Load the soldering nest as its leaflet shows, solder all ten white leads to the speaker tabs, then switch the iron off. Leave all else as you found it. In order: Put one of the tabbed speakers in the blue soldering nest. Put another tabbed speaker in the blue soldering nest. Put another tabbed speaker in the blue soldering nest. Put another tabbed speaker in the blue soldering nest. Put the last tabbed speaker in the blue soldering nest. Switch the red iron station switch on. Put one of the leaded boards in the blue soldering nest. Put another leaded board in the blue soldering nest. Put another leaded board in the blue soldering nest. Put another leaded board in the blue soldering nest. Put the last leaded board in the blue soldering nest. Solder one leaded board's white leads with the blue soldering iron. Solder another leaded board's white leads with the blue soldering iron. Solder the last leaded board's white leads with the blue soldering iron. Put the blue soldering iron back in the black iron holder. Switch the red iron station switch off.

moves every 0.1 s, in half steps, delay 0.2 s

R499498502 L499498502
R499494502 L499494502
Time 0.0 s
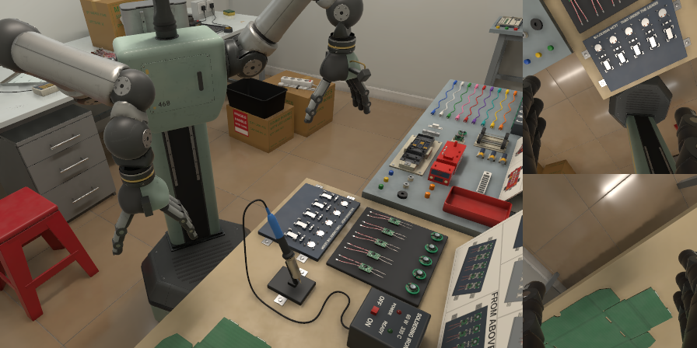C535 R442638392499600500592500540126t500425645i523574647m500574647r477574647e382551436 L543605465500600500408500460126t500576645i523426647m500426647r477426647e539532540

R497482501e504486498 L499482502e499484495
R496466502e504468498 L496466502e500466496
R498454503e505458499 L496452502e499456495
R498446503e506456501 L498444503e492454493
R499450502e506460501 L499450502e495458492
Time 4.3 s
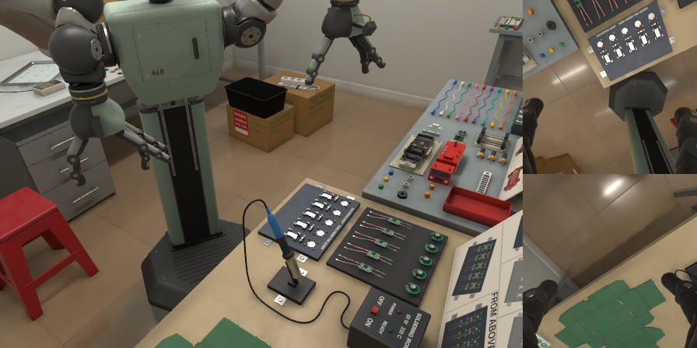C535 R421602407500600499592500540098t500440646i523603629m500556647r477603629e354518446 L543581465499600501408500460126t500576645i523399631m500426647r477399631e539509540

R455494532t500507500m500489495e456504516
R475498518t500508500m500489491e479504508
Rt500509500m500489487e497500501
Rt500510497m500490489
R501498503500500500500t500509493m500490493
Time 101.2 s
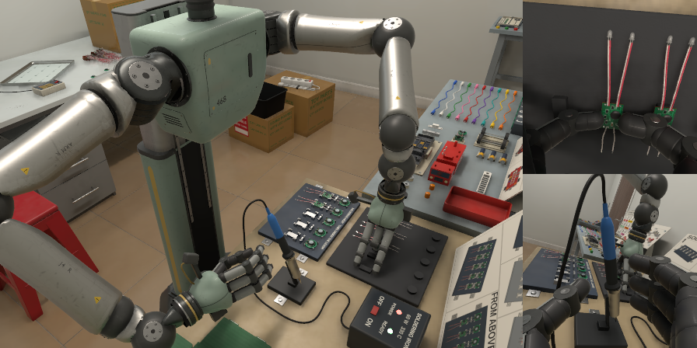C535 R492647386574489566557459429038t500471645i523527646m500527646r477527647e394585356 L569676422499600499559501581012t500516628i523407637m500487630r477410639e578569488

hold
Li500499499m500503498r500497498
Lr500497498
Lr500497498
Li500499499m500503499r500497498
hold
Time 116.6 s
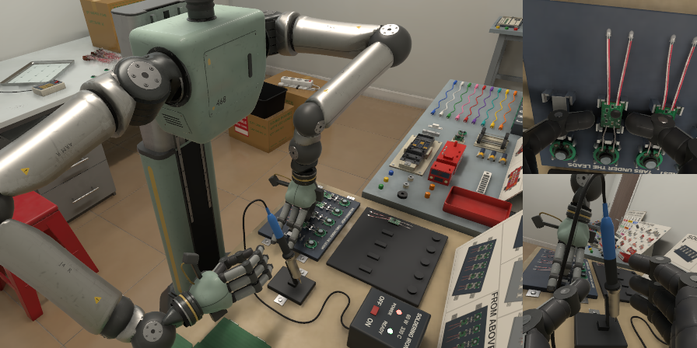C535 R492647386574489566557459429038t500471645i523527646m500527646r477527647e395585356 L521675441500600497558502582027t500523629i523397629m500479630r477398629e575571483

L527446502
L558460504
L587482506
L604496506e528486563
L607498504e519488553
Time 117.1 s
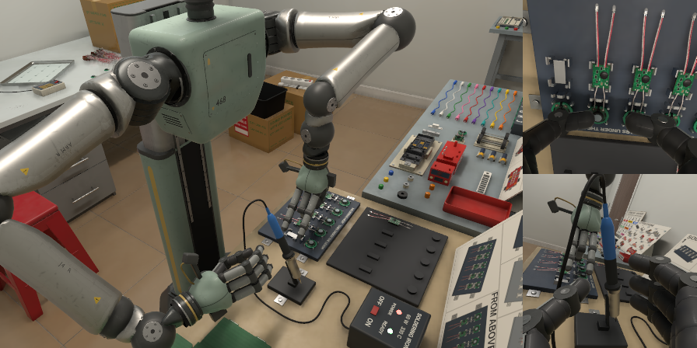C535 R492647386574489566557459429038t500471645i523527646m500527646r477527647e395585356 L533665441499600497558503582027t500523629i523397629m500479630r477397629e580564493

L603500503e516494547
L602500505e511498539
L602502505501500498500e510498534
L605504504e509502528
L597506505e504502516
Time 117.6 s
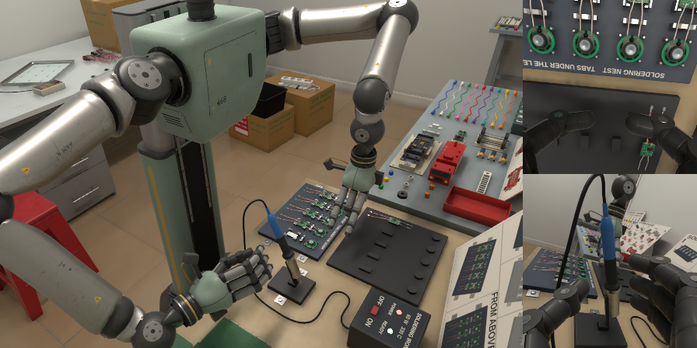C535 R492647386574489566557459429038t500471645i523527646m500527646r477527647e395585356 L562665441499600498558502582027t500523629i523397629m500479630r477397629e584562507

L590508505
L565514504
L539518505
L517512503
hold
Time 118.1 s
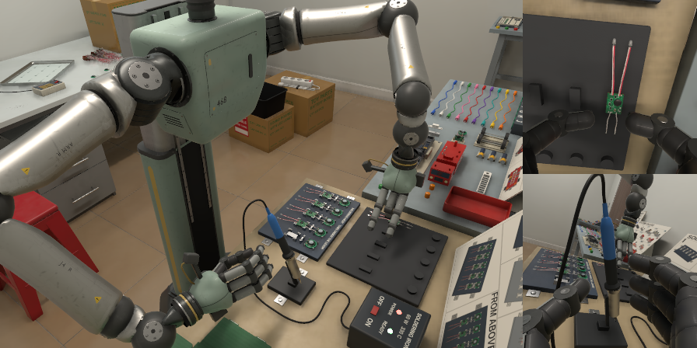C535 R492647386574489566557459429038t500471645i523527646m500527646r477527647e394585356 L582668442499600498558502582027t500523629i523397629m500479630r477397629e585564510

L499500502
hold
hold
hold
L499510502500502500500t500499499
L498522499500504500500t500496498i500501501m500505498r500502502
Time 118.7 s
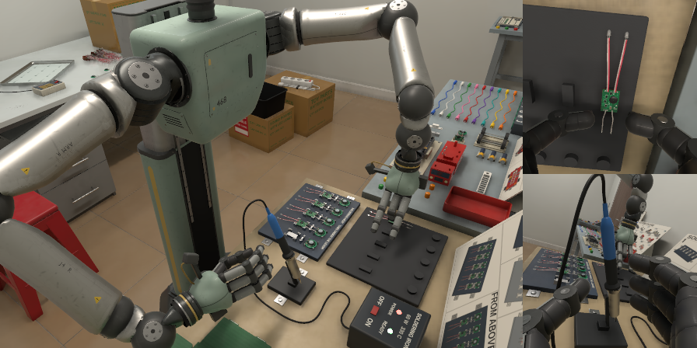C535 R492647386574489566557459429038t500471645i523527646m500527646r477527647e394585356 L583669442499600498558502582027t500523629i523397629m500479630r477397629e585564510

L498526499500504500500t500498500i500500499m500501501r500501500
L499522502t500498499i500501500m500503499r500501501
L499518502t500495498i500503502m500508497r500504503
L499516502t500500501i500498498m500500501r500499499
Lt500501501i500498498
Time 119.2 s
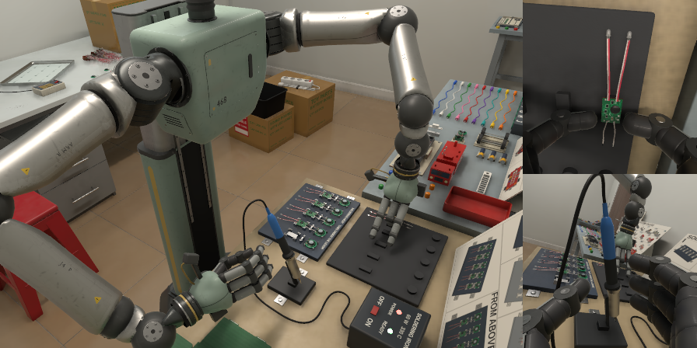C535 R492647386574489566557459429038t500471645i523527646m500527646r477527647e394585356 L583675441499600499559502580019t500520628i523402633m500483629r477399630e585568508

Li500497498
L499498502
Li500496497m500499500
Lt500497500i500496496m500502500
Lt500494500m500505500
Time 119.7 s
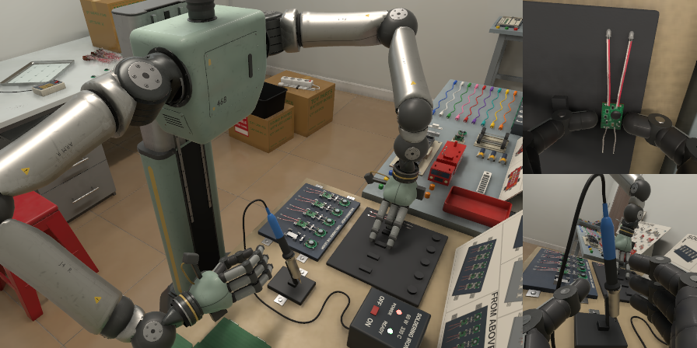C535 R492647386574489566557459429038t500471645i523527646m500527646r477527647e394585356 L583676441499600498559502580022t500521629i523401632m500481631r477398629e585568508

hold
Lm500505500
Lt500501500i500496496m500501500
Lt500500499i500497497m500504498r500502502
Lt500499498i500500499m500504497r500505504
Lt500497498i500502501m500505497r500506505
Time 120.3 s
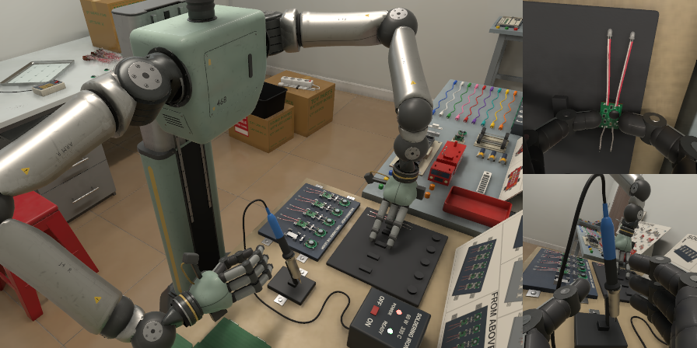C535 R492647386574489566557459429038t500471645i523527646m500527646r477527647e394585356 L583676441499600498559502580014t500517629i523402633m500485631r477398629e585568508

Li500501501m500503499r500506505
Li500501500r500506505
Lt500499500i500499499r500507505
Li500499499m500503499r500497498
Lt500499500i500497498r500497498
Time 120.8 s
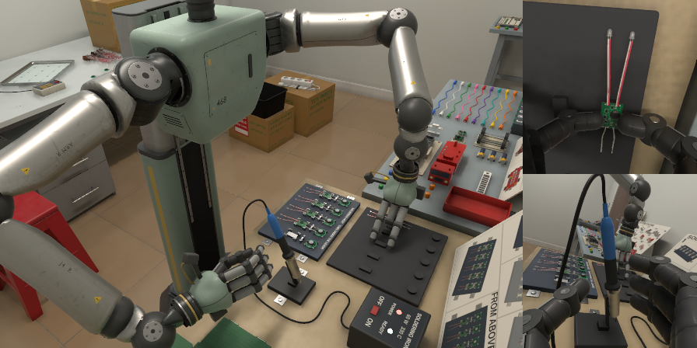C535 R492647386574489566557459429038t500471645i523527646m500527646r477527647e394585356 L583676441499600498559502580011t500516628i523407637m500487630r477406636e585568508

Li500497498
Lr500499499
Li500499499
Li500499499
Lr500498499
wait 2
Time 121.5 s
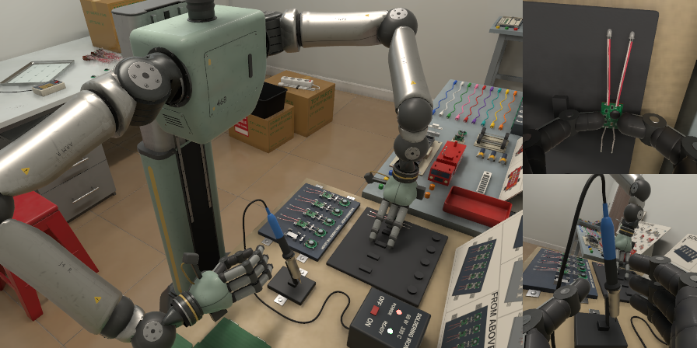C535 R492647386574489566557459429038t500471645i523527646m500527646r477527647e394585356 L583676441499600498559502580011t500516628i523403634m500488630r477402634e585568508

hold
L498482503i500494495r500494495
L496464502r500494495
L478454498r500494495
L454456496r500496496e495472492
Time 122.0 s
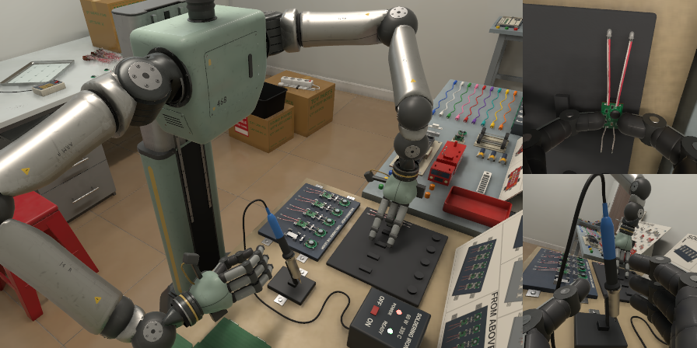C535 R492647386574489566557459429038t500471645i523527646m500527646r477527647e394585356 L582673441499600498560502580010t500516628i523398630m500488630r477400632e585566509

L425470490e491482476
L399488486e490494466
L390498485
L388498484
L388498484501500503500
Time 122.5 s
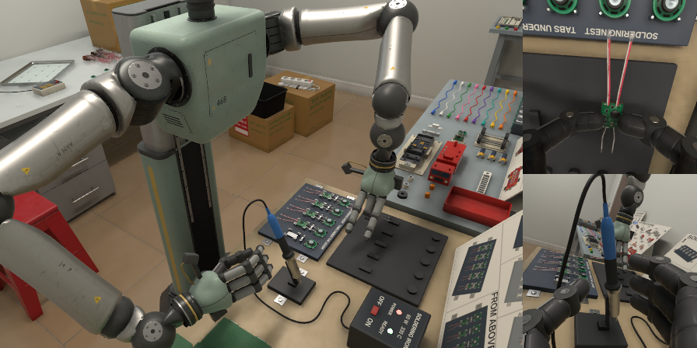C535 R492647386574489566557459429038t500471645i523527646m500527646r477527647e395585356 L561667438500600498559501580010t500516628i523397629m500488630r477399631e583563503

L388498484
L388500484e468506432
L390502485
L394502486
L401502487499498502500
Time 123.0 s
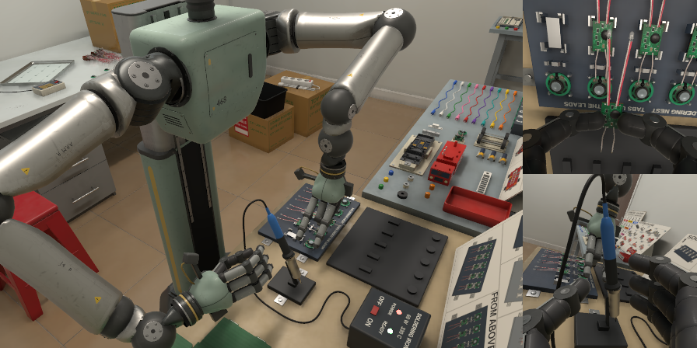C535 R492647386574489566557459429038t500471645i523527646m500527646r477527647e394585356 L531667433499600499559502580010t500516628i523397629m500488630r477399631e576565486

L425512493
L454520496
L479514499
L495504501
hold
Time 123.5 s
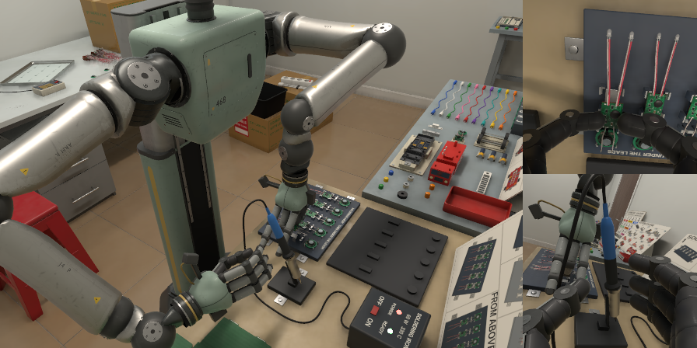C535 R492647386574489566557459429038t500471645i523527646m500527646r477527647e394585356 L514670431499600498559502581010t500516628i523397629m500488630r477399631e568570474

hold
L501510503498498499500
L502520504498496499500
L501520503
L501516503500498500500
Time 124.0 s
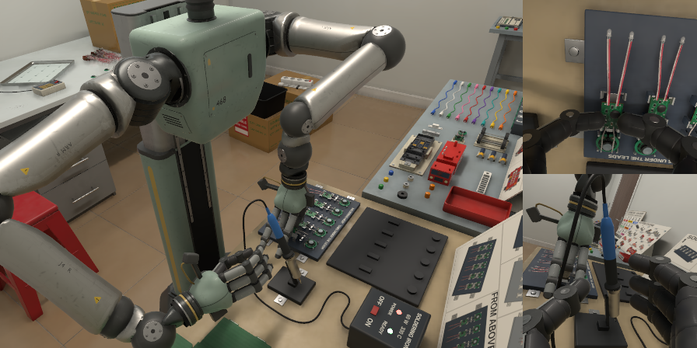C535 R492647386574489566557459429038t500471645i523527646m500527646r477527647e394585356 L514672431499600498558502582010t500516628i523397629m500488630r477399631e568571474

L501512503
L500510504
L498506503
hold
hold
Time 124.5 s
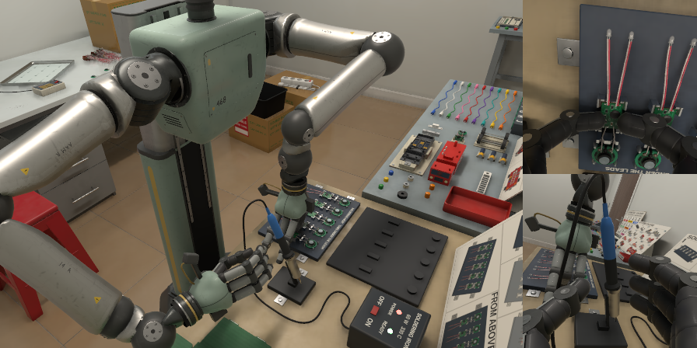C535 R492647386574489566557459429038t500471645i523527646m500527646r477527647e394585356 L515676431499600498557502582010t500516628i523397629m500488630r477399631e568574474

R501498505 Lm500501500r500498498
R505498508 Lt500500501m500501500r500499500
R507496509 Lt500501500m500499500
R507496509
R507496509 Lt500502500m500498500r500501501
R507496511 L501496503t500502500m500498500r500502502
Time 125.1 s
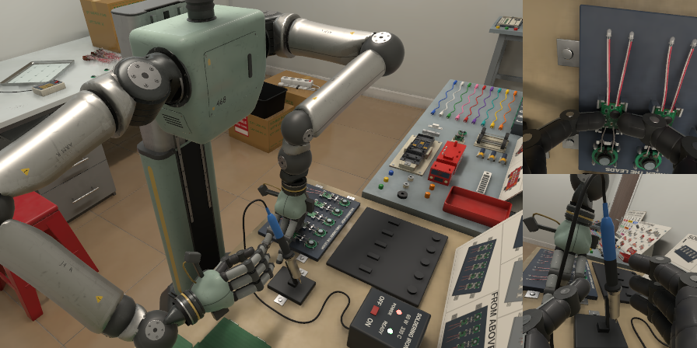C535 R493647387574489566557459429038t500471645i523527646m500527646r477527647e395585356 L515676431499600498557502582010t500516628i523397629m500488630r477399631e568574474

R509496512 L501482503t500506500m500493500
R511496513 L501466503t500506500m500490500r500498499e501472503
R511496513e509506496 L503448507t500505501m500493501e504460505
R511496513 L512434512i500501500e505438515
R513496513 L536440529r500499499e516430535
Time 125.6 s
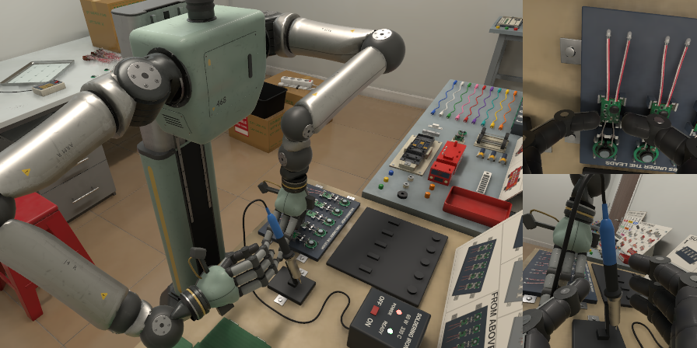C535 R496646389574489566557459429038t500471645i523527646m500527646r477527647e395586355 L515671431499600498557502582023t500521628i523397629m500480630r477399631e569569475

R511500513500502500500 L560458548e535446565
R511496513 L576470557500502500500r500498498
R511494513 L581476563i500500501
R510496511 L581478563503500499500
R507498511 L581478563i500500501r500497497
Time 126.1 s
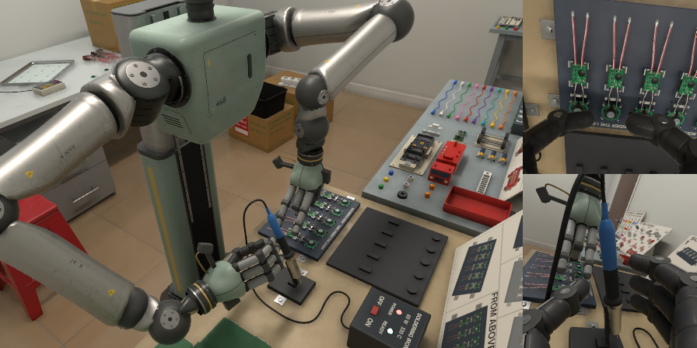C535 R499646392575489565556459428038t500471645i523527646m500527646r477527647e397587355 L529659441500600497557502582027t500523629i523398629m500478631r477399631e578556494

R507498511 L581478560501502498500e525480594
R507496511 L581480563e516478594
R508496510 L581480563i500499499
R507498509 L583478564503500499500
R507498509 L584478562i500498498
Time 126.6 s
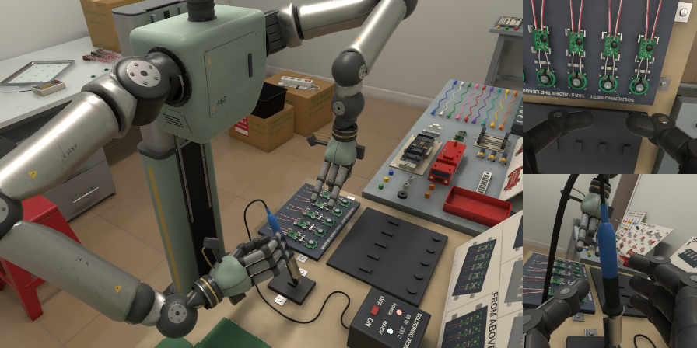C535 R501645394575489565556459428038t500471645i523527646m500527646r477527647e398587354 L551653458500600499558501581027t500523629i523399631m500478631r477399631e585551521

R507498509 L581480563501500498500
R507496509 L581478563e491492585
R507496509 L580480562501500498500
R505498508 L579480559
R505498508501500498500 L569482555501502498500
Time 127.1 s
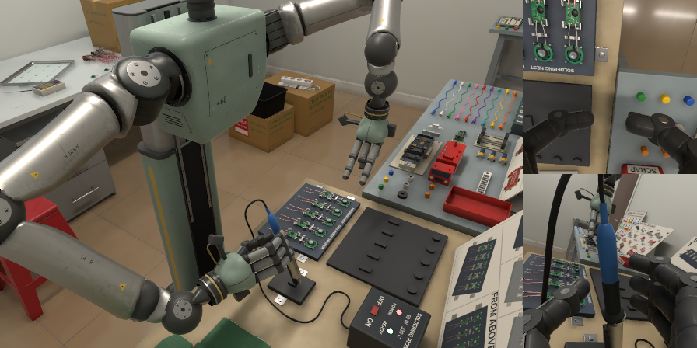C535 R504645396575489565556459428038t500471645i523527646m500527646r477527647e399588354 L574648474500600499558501581027t500523629i523399631m500478631r477399631e584550545

R503498507 L558484547
R502498504 L545488534
R501498503 L522494518503500499500
hold
L499498502
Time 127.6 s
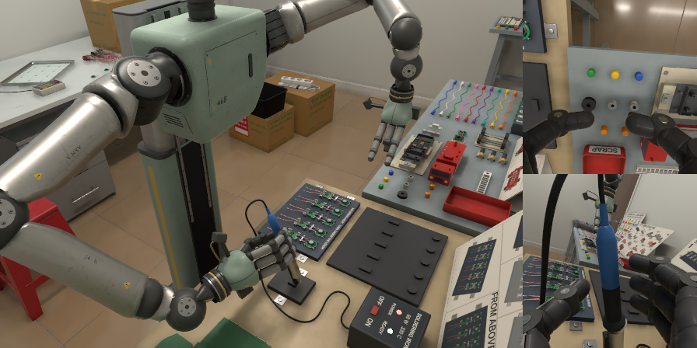C535 R505645397575488565556459428038t500471645i523527646m500527646r477527647e400589354 L590644486500600500559500581027t500523629i523399631m500478631r477399631e581551556

hold
Rt500501500i500499500m500499500r500498500
Rt500504500i500495500m500495500r500495500
Rr500495500
Rt500504500i500495500m500495500r500495500
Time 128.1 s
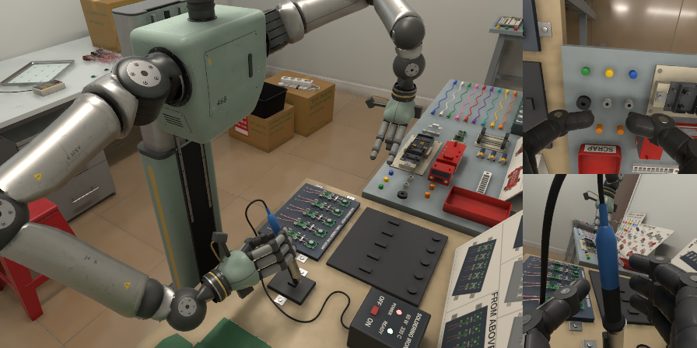C535 R505645397575488565556459428036t500472645i523526646m500526646r477525647e400589354 L590644486501600501559499581027t500523629i523399631m500478631r477399631e581551556

Rt500504500i500495500m500495500r500495500
Rt500504500i500495500m500495500r500495500
Rt500504500i500495500m500495500r500495500
Rt500504500i500495500m500495500r500495500
Rt500504500i500495500m500495500r500495500
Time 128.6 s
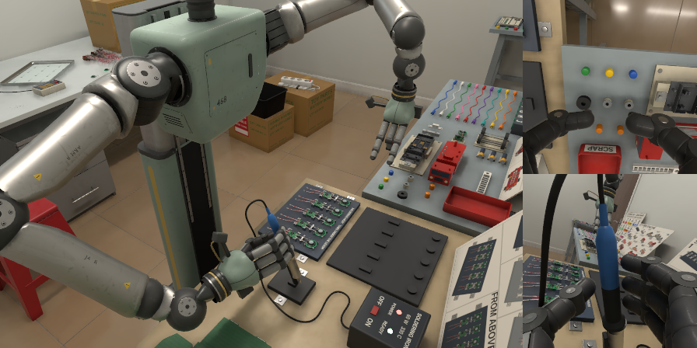C535 R505645397575488565556459428022t500478645i523518646m500518646r477518647e400589354 L590644486501600501559499581027t500523629i523399631m500478631r477399631e581551556

Rt500504500i500495500m500495500r500495500
Rt500504501i500501500m500501500r500500499
Rt500504501i500501500m500501500
Rt500504499i500496499m500496499r500495499
Rt500515493i500489497m500489497r500488497
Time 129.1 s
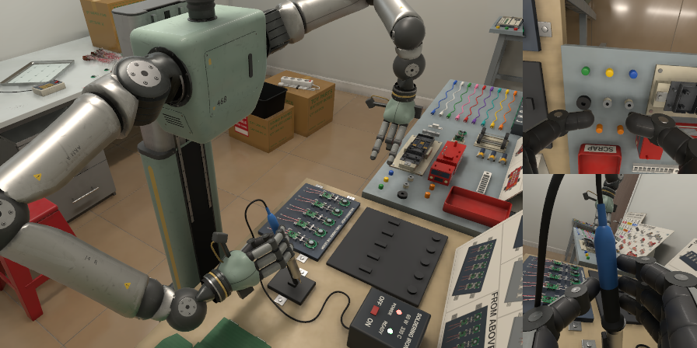C535 R505645397575488565556459428016t500482645i523516647m500516647r477516647e400589354 L590644486501600501559499581027t500523629i523399631m500478631r477399631e581551556

Rt500525486i500483494m500483494r500482494
Rt500528484i500482492m500482492r500481492
Ri500482493m500482493
hold
Ri500483493
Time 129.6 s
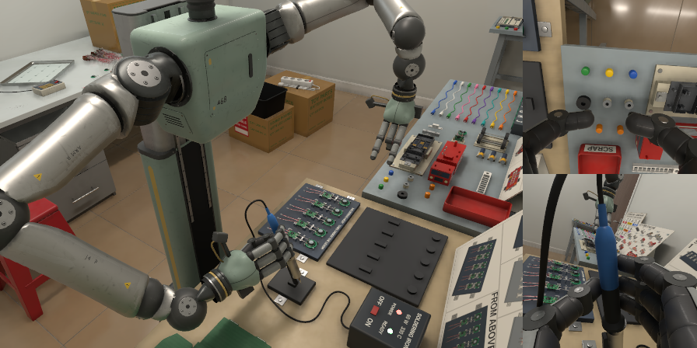C535 R505645397575488565556459428011t500485644i523514647m500514647r477514647e400589354 L590644486501600501559499581027t500523629i523399631m500478631r477399631e581551556

hold
hold
R489478507
R480456514
R475440518
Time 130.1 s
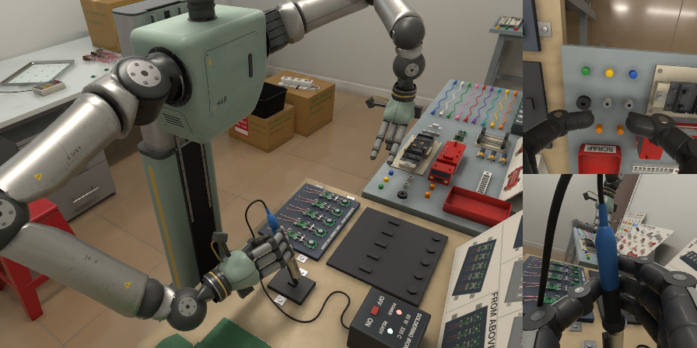C535 R504643398575488565556459428010t500485644i523514647m500514647r477514647e399587354 L590644486501600501559499581027t500523629i523399631m500478631r477399631e581551556

R474436520
R474436520
R478440522
R498450534
R517468550
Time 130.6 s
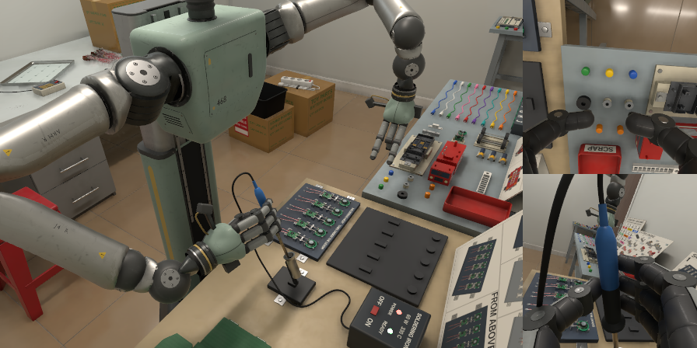C535 R498627403575488565556459428010t500485644i523514647m500514647r477514647e386576360 L590644486501600501559499581027t500523629i523399631m500478631r477399631e581551556

R530500562
R534528567
R529544564
R523548558
R521550559
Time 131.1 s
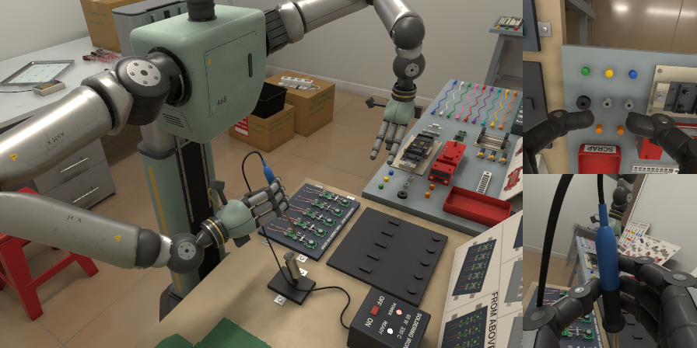C535 R505629418575488565556459428010t500485644i523514647m500514647r477514647e394583356 L590644486501600501559499581027t500523629i523399631m500478631r477399631e581551556

R520548556
R517544550
R514536543
R506520525
R501506510
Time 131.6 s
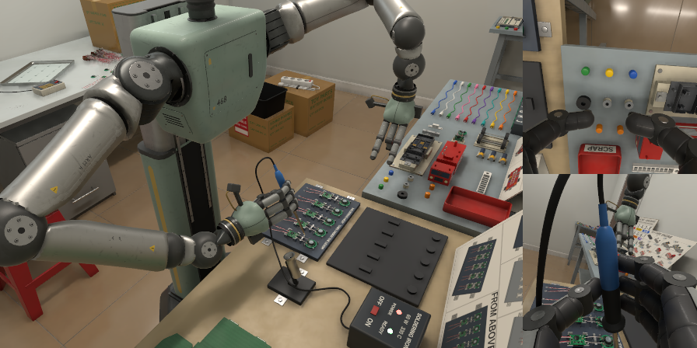C535 R511641432575488565556459428010t500485644i523514647m500514647r477514647e407597353 L590644486501600501559499581027t500523629i523399631m500478631r477399631e581551556

L497498501
hold
hold
R498508492
R498516485
R497518489
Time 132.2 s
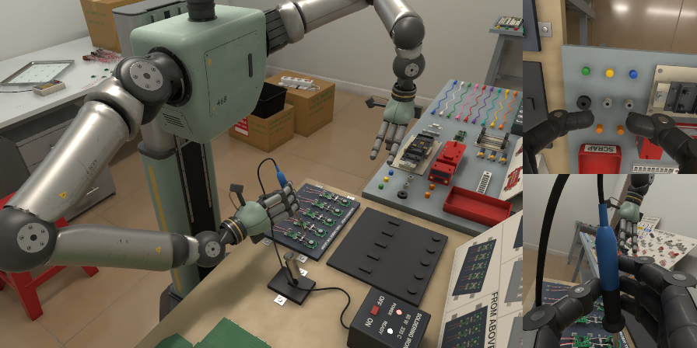C535 R511643432575488565556459428010t500485644i523514647m500514647r477514647e408599353 L590644486501600500559499581027t500523629i523399631m500478631r477399631e581551556

R499512497
R500506500
hold
hold
hold
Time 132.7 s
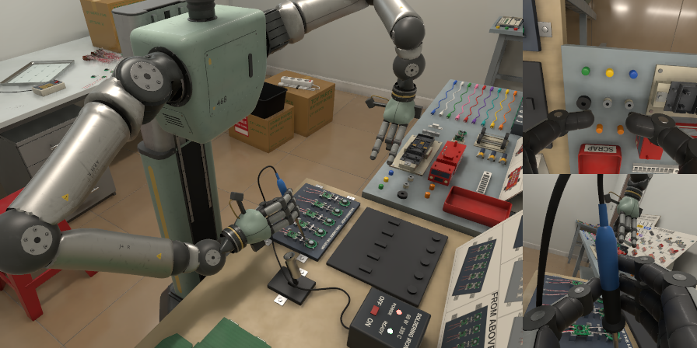C535 R511646430575488565556459428010t500485644i523514647m500514647r477514647e408600353 L590644486501600501559499581027t500523629i523399631m500478631r477399631e581551556

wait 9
R499498502
R500492504
R500488507
R503490511e509498496
R507494516
R506496513
hold
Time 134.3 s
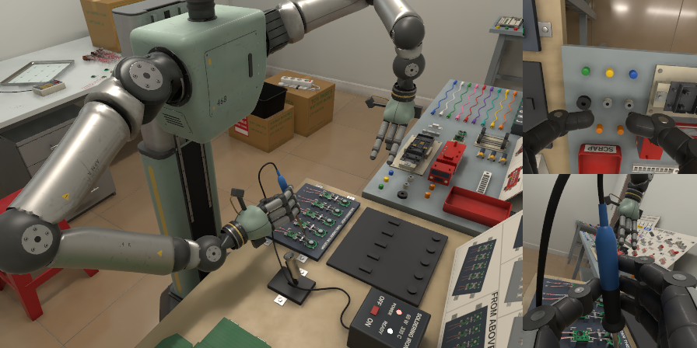C535 R512644433575488565556459428010t500485644i523514647m500514647r477514647e410600353 L590644486501600500559499581027t500523629i523399631m500478631r477399631e581551556

hold
hold
R491502492
R486506485
R491508488
R499508495
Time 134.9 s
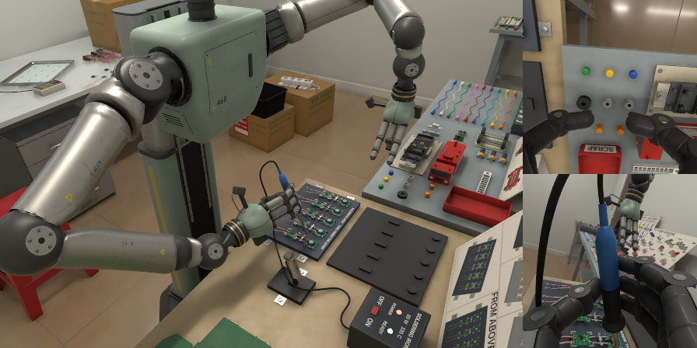C535 R511645432575488565556459428010t500485644i523514647m500514647r477514647e409599353 L590644486501600501559499581027t500523629i523399631m500478631r477399631e581551556

R500506500
hold
hold
hold
hold
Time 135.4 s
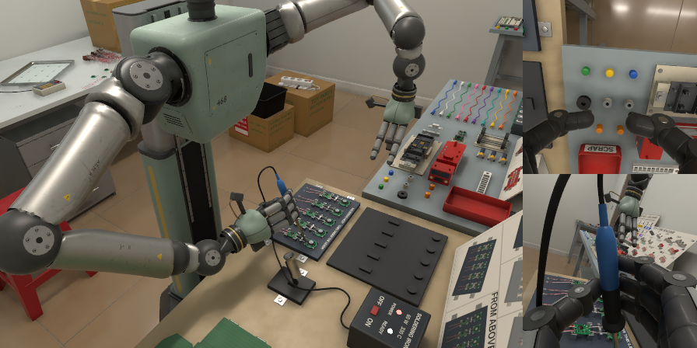C535 R511647431575488565556459428010t500485644i523514647m500514647r477514647e409600353 L590644486501600501559499581027t500523629i523399631m500478631r477399631e581551556

hold
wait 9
R499496502
R498492503
R499488506
R504488512
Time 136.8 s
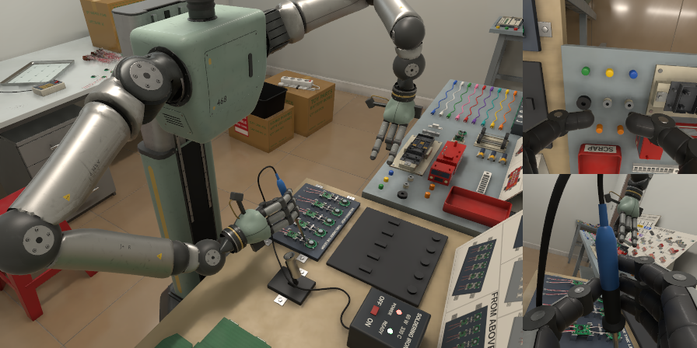C535 R511646431575488565556459428010t500485644i523514647m500514647r477514647e409599353 L590644486501600501559499581027t500523629i523399631m500478631r477399631e581551556

R509494517
R504498512
R501498505
R499498502
hold
